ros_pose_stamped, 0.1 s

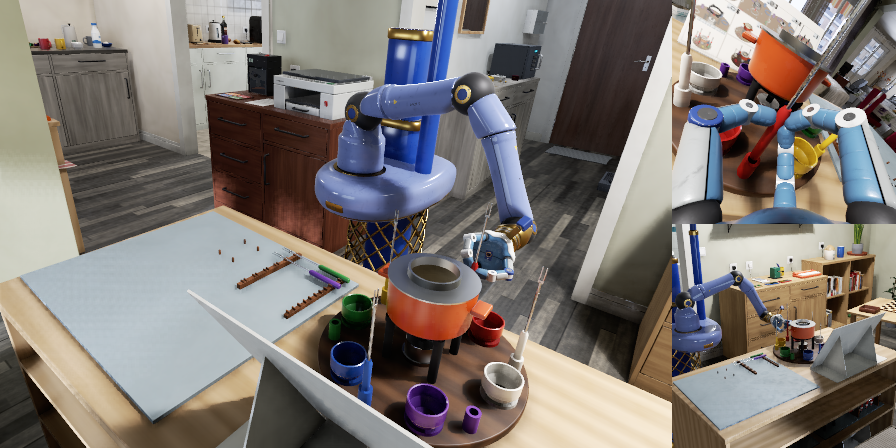R 397 487 121, 100 -6 0, -6 -100 -1, 5, tips 0 -17 132, 7 5 130, -5 5 131. Base. Camera 1094 692 531, -72 -54 -44, -62 79 6
pose: {position: {x: 0.3972, y: 0.4869, z: 0.1212}, orientation: {x: 0.708, y: -0.023, z: 0.706, w: 0.018}}
gripper: {position: 0.0055}
thumb: {thumb_x: 0.0000, thumb_y: -0.0167, thumb_z: 0.1323}
index: {index_x: 0.0069, index_y: 0.0053, index_z: 0.1304}
middle: {middle_x: -0.0047, middle_y: 0.0050, middle_z: 0.1309}
base: {forward: 0.0000, left: 0.0000, turn_left: 0.000}

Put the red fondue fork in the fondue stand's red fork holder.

pose: {position: {x: 0.3974, y: 0.4866, z: 0.1127}, orientation: {x: 0.708, y: -0.024, z: 0.705, w: 0.018}}
gripper: {position: 0.0000}
thumb: {thumb_x: 0.0000, thumb_y: -0.0044, thumb_z: 0.1235}
index: {index_x: -0.0053, index_y: -0.0033, index_z: 0.1190}
middle: {middle_x: 0.0088, middle_y: -0.0051, middle_z: 0.1185}
base: {forward: -0.0001, left: -0.0002, turn_left: 0.000}
